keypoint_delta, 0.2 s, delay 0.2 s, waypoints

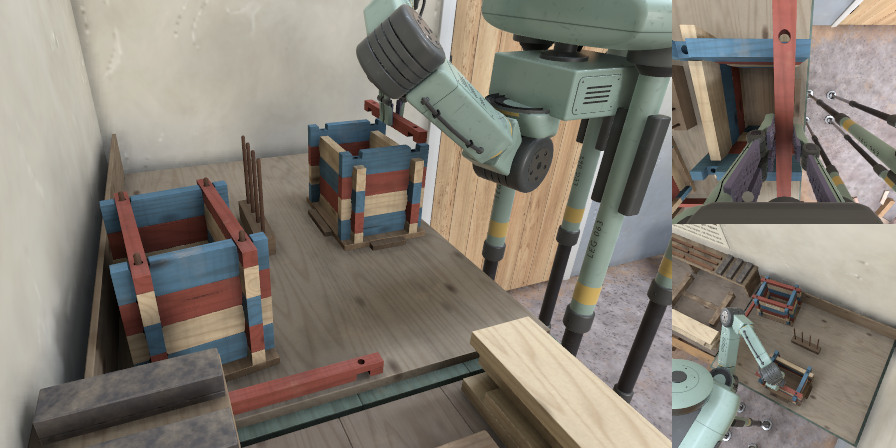R 129 278 1040, 0 100 1, 93 0 36, 19. Base. Camera 1340, 1 47 88, 100 -1 0

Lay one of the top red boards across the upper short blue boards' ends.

R500521500508500503491500496 B500500500
